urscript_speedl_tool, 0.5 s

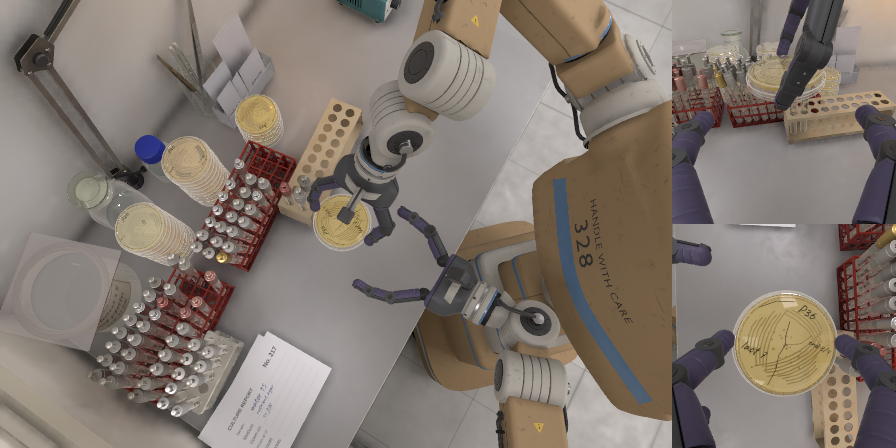R -7 672 165, -29 92 -28, -84 -10 53, 84, tips 0 -49 146, 0 51 147. L 56 686 123, -83 21 52, 54 0 84, 120, tips 0 69 146, 0 -68 147. Camera 905, -3 97 23, 100 3 0

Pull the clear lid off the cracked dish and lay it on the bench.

speedl(in_tool([0.001, -0.001, 0.000, 0.00, 0.00, 0.00]), a=5) # right
rq_move(115) # right
set_thumb([0.000, 0.000, 0.000]) # right
set_index([0.000, 0.000, 0.000]) # right
speedl(in_tool([0.015, 0.000, 0.065, 0.00, 0.00, 0.00]), a=5) # left
rq_move(34) # left
set_thumb([0.000, -0.012, 0.000]) # left
set_index([0.000, 0.011, 0.000]) # left
